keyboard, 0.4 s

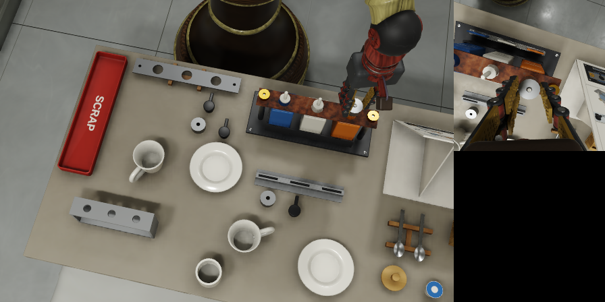R 281 1042 492, 0 100 0, 99 0 11, 34. Camera 1221, 0 94 34, 100 0 0

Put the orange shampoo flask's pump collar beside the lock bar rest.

> a8 r31 w2 e8 x6
